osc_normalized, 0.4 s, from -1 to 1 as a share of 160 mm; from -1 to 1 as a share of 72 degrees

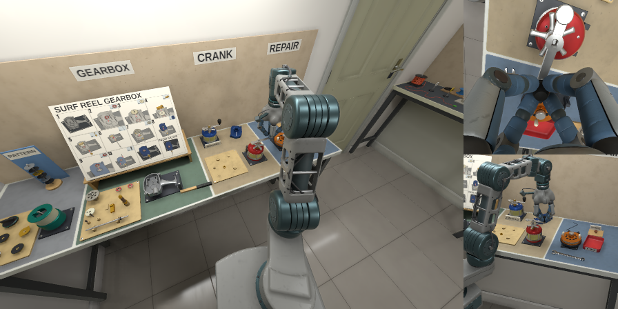R 619 -97 157, 6 -5 -100, 98 -21 7, 14, tips 0 -16 156, 17 0 157, 0 17 157, -16 0 156. Camera 19 154 667, 68 -8 -72, -11 -99 0

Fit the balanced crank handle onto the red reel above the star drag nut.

[-0.001, -0.002, -0.068, 0.000, 0.000, 0.000, 0.99, 0.000, 0.000, 0.000, 0.000, 0.000, 0.000, 0.000, 0.000, 0.000, 0.000, 0.000, 0.000]
